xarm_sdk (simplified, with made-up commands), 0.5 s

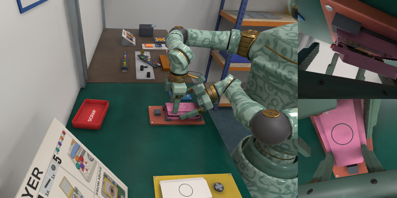R 513 -168 853, 0 -1 -100, 32 95 -1, 55. L 480 -172 840, 81 -32 -49, 29 95 -15, 110. Base. Camera 890 415 1338, -34 -76 -56, -92 39 4
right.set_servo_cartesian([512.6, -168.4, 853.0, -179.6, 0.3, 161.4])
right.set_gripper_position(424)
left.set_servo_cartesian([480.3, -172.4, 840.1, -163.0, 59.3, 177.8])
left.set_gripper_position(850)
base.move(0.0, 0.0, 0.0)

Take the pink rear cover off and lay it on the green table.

right.set_servo_cartesian([520.6, -172.8, 860.1, -180.4, -0.1, 161.0])
right.set_gripper_position(347)
left.set_servo_cartesian([475.8, -178.8, 836.3, -157.4, 57.5, 180.8])
base.move(0.0, -0.2, -0.1)
